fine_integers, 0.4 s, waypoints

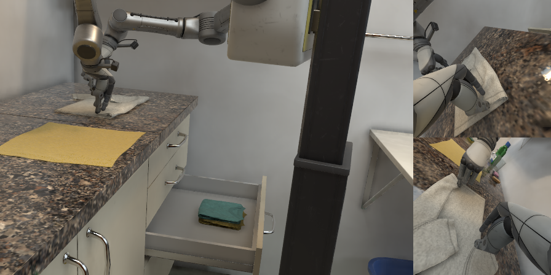R 709 -245 467, 14 -1 -99, 8 100 0, 10, tips 15 32 134, 17 69 135, 7 47 80, -11 43 72. L 576 -81 438, 14 2 -99, -14 99 0, 8, tips 16 -34 134, 17 -67 135, 6 -48 81, -11 -43 72. Base. Camera -152 1000 742, 31 -91 -28, -93 -35 8
70939,-24496,46720,1228,29996,-80,1015,1542,3167,13446,1664,6917,13549,690,4688,8043,-1069,4342,7163,57551,-8097,43798,-2160,29928,123,781,1572,-3353,13449,1674,-6746,13526,641,-4763,8065,-1083,-4347,7154,0,0,0

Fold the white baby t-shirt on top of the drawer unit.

70935,-24502,46719,1228,29996,-78,995,1527,3193,13475,1617,6914,13572,599,4678,8001,-1069,4394,7103,60100,-7267,43838,-2161,29917,124,803,1585,-3382,13465,1668,-6773,13501,633,-4750,8061,-1082,-4344,7195,-5,-5,3
